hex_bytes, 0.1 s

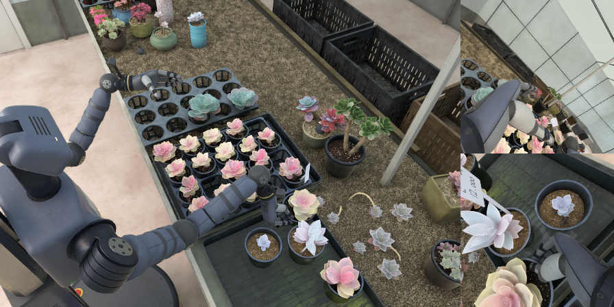R 211 1157 650, 77 63 11, -40 61 -68, 1, tips 17 38 123, 21 53 126, 1 54 125, -12 49 122, -27 49 109. L -224 862 1025, 82 5 -58, -58 3 -82, 96, tips 15 12 123, 21 -106 124, 4 -106 125, -13 -107 122, -28 -104 102. Camera 1903, 0 77 64, 100 0 0

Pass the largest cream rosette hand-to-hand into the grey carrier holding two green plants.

8517BF79C82A7C77C7FFF800800800800800800800800800800800800800800800800800801800800800000800800800800800800800800800800800800800800800
